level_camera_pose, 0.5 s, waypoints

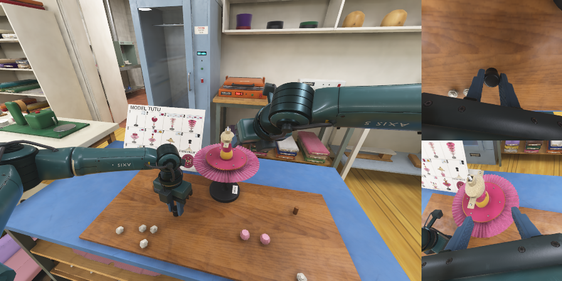R 105 231 406, -12 71 70, 98 -1 17, 70. L -115 469 374, 0 100 0, 90 0 -43, 26. Base. Camera 526, 0 49 87, 100 0 0
R526558352488571570598499517070 L471617344500600500590500457026 B500500500

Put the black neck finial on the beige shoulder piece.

R547571323451571550572501570070 L486582350501600499599499511000
